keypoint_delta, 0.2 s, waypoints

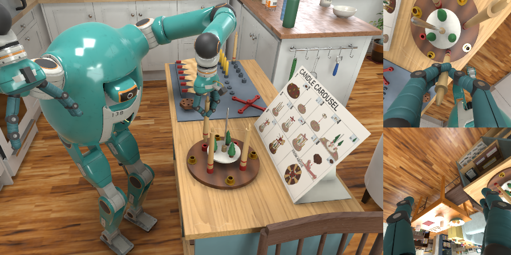R -320 389 529, 28 94 -20, 58 0 82, 126, tips 0 -75 146, 12 74 147, -12 74 147. L 52 540 815, 2 100 6, -80 5 -60, 0, tips 0 9 144, 12 0 144, -12 -12 146. Base. Camera 728, 0 60 80, 100 -1 0

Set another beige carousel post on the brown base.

R499500500499501501501500500i500500500 L500508499500500498500500498t500474484i500501501m500531481 B500500501
